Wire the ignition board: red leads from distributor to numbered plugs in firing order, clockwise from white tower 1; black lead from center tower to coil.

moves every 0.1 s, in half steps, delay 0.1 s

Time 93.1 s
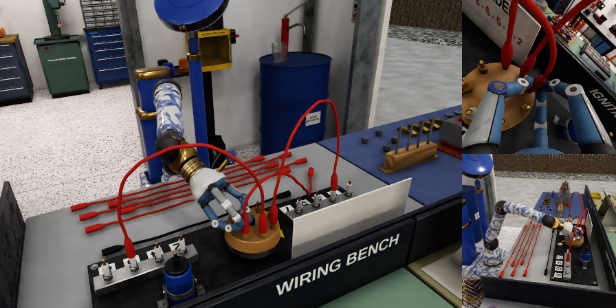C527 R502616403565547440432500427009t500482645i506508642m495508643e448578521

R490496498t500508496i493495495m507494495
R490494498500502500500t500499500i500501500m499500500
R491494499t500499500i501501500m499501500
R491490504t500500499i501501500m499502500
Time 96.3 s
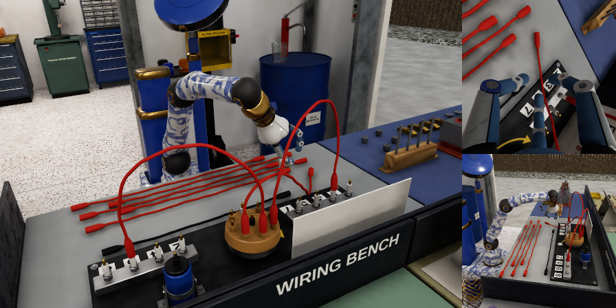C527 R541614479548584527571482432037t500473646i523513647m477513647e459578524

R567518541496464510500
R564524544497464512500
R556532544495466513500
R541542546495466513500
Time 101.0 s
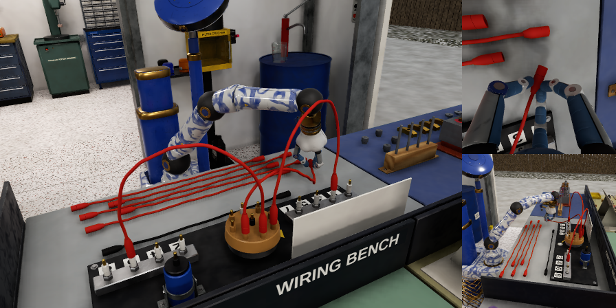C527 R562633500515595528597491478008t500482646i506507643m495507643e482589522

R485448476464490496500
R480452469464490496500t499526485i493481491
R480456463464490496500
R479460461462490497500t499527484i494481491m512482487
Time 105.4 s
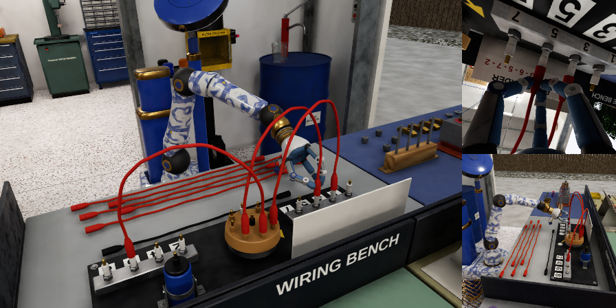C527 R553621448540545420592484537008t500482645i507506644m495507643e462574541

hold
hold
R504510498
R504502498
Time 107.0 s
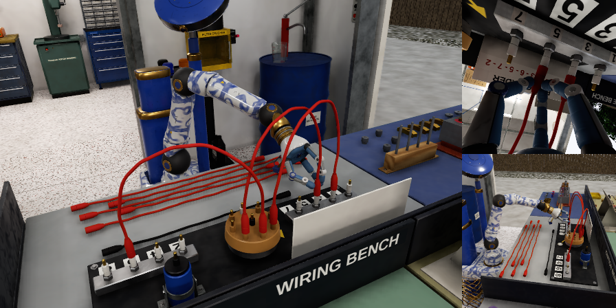C527 R552620448540546421592484537011t500483645i508509645m496510643e461574541

R490494502t500498500m499500499
R489488511t500497500i501499499m498500500
R485480521t500491501i511503500m487504502
R485476526i513504500m483505503
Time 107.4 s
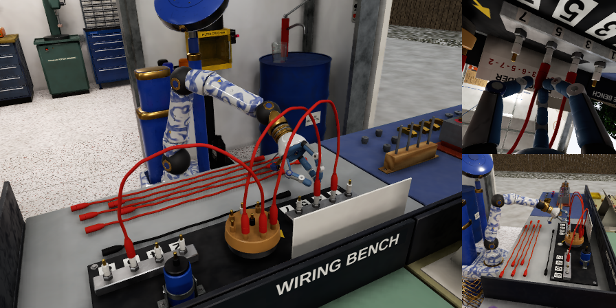C527 R550618449540546421592483536016t500480645i511509645m494512643e459573542

R485474526506504498500t500496501i511504501m486502503
R488476523516510496500t500499500
R488480523523514492500m496499501
R488482523528516490500i501500501
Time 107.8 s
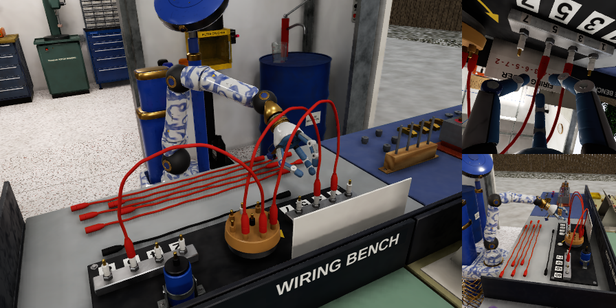C527 R547613455538551423593479531036t500474646i523514646m479514646e455572545

R485484521532518489500
R484486520533518490500
R484488520533518490500
R483490520533518490500
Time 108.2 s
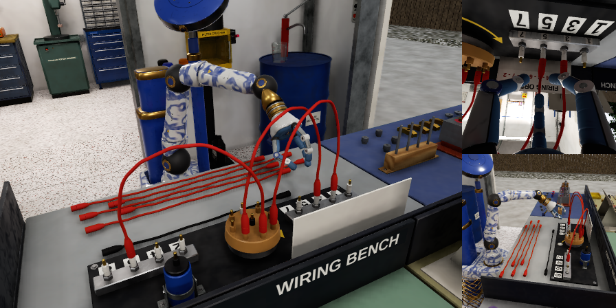C527 R544610460533565431593466512038t500474646i524514647m477514646e454572546

R481492521532518489500
R480494519532518489500
R477496516533520490500
R475500513533520490500
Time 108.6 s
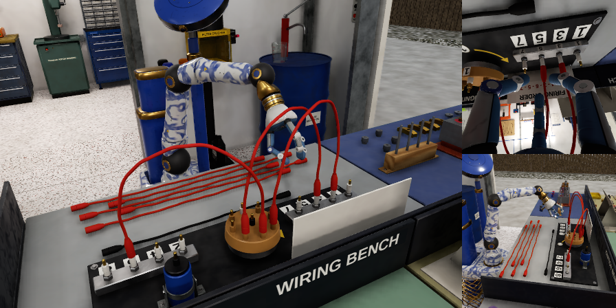C527 R540609465530577444590458491038t500474646i523514647m477514646e454572545

R473504509532518489500
R472506505532518489500
R471508499531518491500
R472510495531518491500
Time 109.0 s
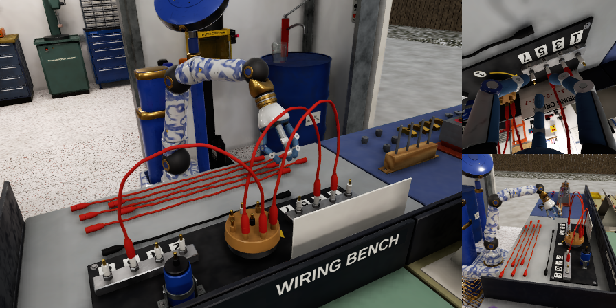C527 R534610467530586459584456468038t500474646i523514647m477514646e454572544

R470512491533518490500
R472514490532518489500
R476516489532518489500
R476518489532518489500
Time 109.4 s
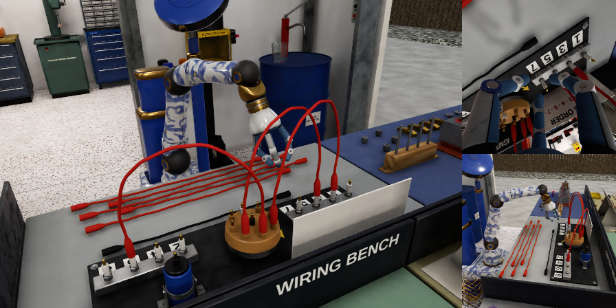C527 R529613466532591475575459448038t500474646i523514647m477514646e454573540

R477520488533518490500
R481524491533518490500
R486528493532518489500
R492530497532518489500
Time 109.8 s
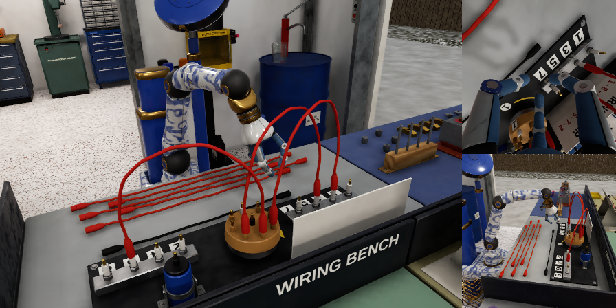C527 R524618464538592492564468430038t500474646i523514647m477514646e455574535

R499530498532518489500
R504530500533520490500
R505530502531518491500
R508530503530518489500
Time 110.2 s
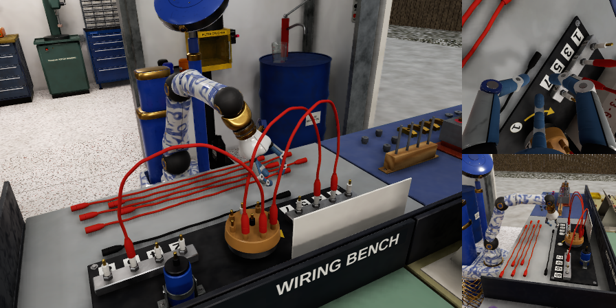C527 R525624465545589508551482416038t500474646i523514647m477514646e456575530

R510530504526514489500
R513530505519510494500
R513528505510506498500
R511524506
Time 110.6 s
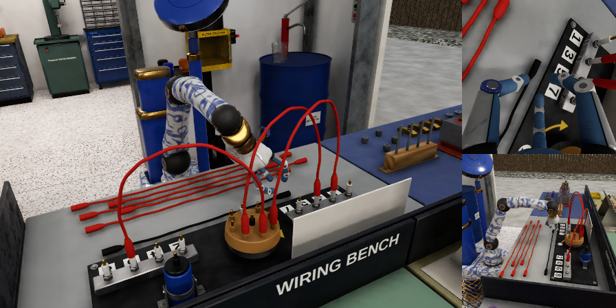C527 R527630466551584518542494409038t500474646i523514647m477514646e457577527

R506514504
hold
hold
hold
R506512504
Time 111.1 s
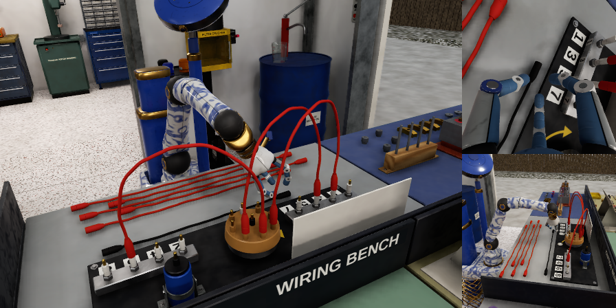C527 R528633466551584518541495409038t500474646i523514647m477514646e458577526

R512524508
R515532511500498500500
R513534510
R510530509
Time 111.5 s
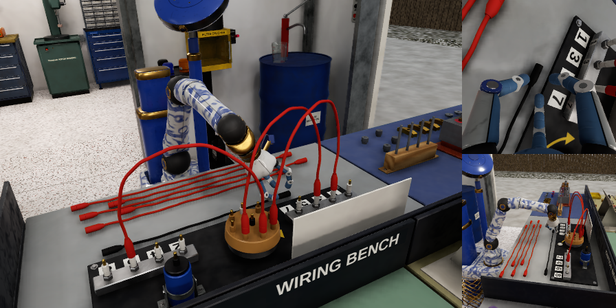C527 R530637468551584518542495409038t500474646i523514647m477514646e458577526

R507520506
R505512502
hold
Rm497504502
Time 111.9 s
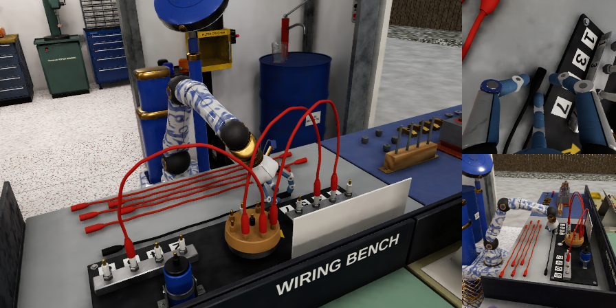C527 R532641469551584518542494409035t500474646i523514647m479511645e459577527

Rm496505502
Rt500502501i497498500m499502502
R501506497t500504501i495497500m502501502
R502510495t500504500m502500501
R502512495t500506500i495497500m503500501
